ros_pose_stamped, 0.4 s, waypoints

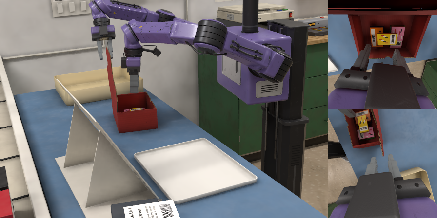R 602 -184 1110, 0 43 -90, 100 -2 -1, 29. L 525 21 1026, 4 -5 -100, -20 -98 4, 59. Base. Camera 749 1532 1481, -20 -92 -34, -97 23 -5
right_pose: {position: {x: 0.6021, y: -0.1836, z: 1.1100}, orientation: {x: -0.698, y: -0.682, z: -0.153, w: 0.156}}
right_gripper: {position: 0.0293}
left_pose: {position: {x: 0.5249, y: 0.0209, z: 1.0260}, orientation: {x: 0.994, y: -0.101, z: 0.022, w: 0.024}}
left_gripper: {position: 0.0586}
base: {forward: 0.0000, left: 0.0000, turn_left: 0.000}

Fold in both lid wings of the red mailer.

right_pose: {position: {x: 0.6031, y: -0.1827, z: 1.1101}, orientation: {x: -0.698, y: -0.682, z: -0.153, w: 0.157}}
left_pose: {position: {x: 0.5321, y: 0.0964, z: 1.0733}, orientation: {x: 0.921, y: -0.372, z: 0.079, w: 0.087}}
left_gripper: {position: 0.0408}
